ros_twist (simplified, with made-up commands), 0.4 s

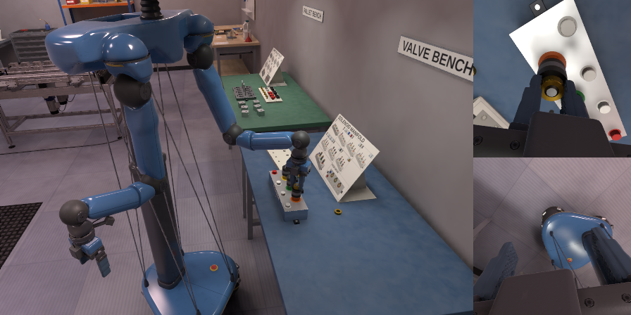R 44 -514 152, 0 0 -100, -99 12 0, 94. L 539 163 139, 0 0 -100, -99 15 0, 27. Base. Camera 761 -950 959, -35 78 -52, 92 40 -3

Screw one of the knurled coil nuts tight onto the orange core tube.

right_twist: {linear: {x: 0.000, y: 0.000, z: 0.000}, angular: {x: 0.00, y: 0.00, z: 0.00}}
right_gripper: {position: 0.094}
left_twist: {linear: {x: 0.001, y: 0.001, z: 0.000}, angular: {x: 0.00, y: 0.00, z: -1.96}}
left_gripper: {position: 0.000}
cmd_vel: {linear: {x: 0.000, y: 0.000}, angular: {z: 0.000}}
